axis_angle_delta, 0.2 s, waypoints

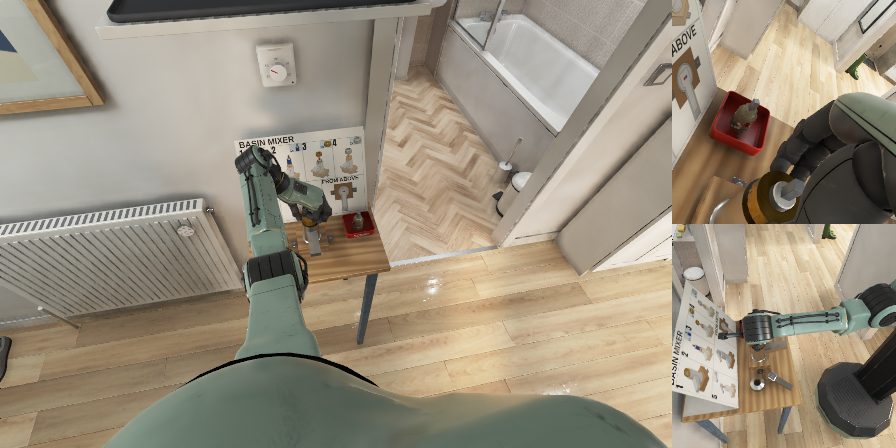R 670 -266 992, 1 0 -100, -51 -86 0, 43, tips 17 25 149, 31 87 150, 8 86 150, -13 52 68. Camera 94 -36 1758, 53 -30 -80, -49 -87 0

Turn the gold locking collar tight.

position: 0.1 -0.1 0.1; rotation: 0.00 0.00 -1.00 5.0; thumb: 0.2 0.0 0.0; index: 0.0 0.1 0.0; middle: -0.1 0.0 0.0; ring: 0.0 0.0 0.0
